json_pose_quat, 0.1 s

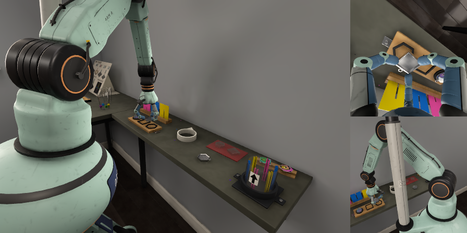R 243 410 53, 1 -1 -100, -42 91 -1, 44, tips 0 -31 132, 25 15 132, -27 15 133. Base. Camera 98 -463 410, 29 88 -36, 95 -31 1
{"arm": {"position": [0.243, 0.410, 0.053], "rotation": [0.003, -0.217, 0.976, -0.004], "gripper": 0.044, "thumb": [0.000, -0.031, 0.132], "index": [0.025, 0.015, 0.132], "middle": [-0.027, 0.015, 0.133]}, "base": [0.000, 0.000, 0.000]}

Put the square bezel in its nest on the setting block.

{"arm": {"position": [0.228, 0.456, 0.052], "rotation": [0.005, -0.302, 0.953, 0.002], "gripper": 0.030, "thumb": [0.000, -0.028, 0.131], "index": [0.019, 0.012, 0.129], "middle": [-0.019, 0.011, 0.129]}}
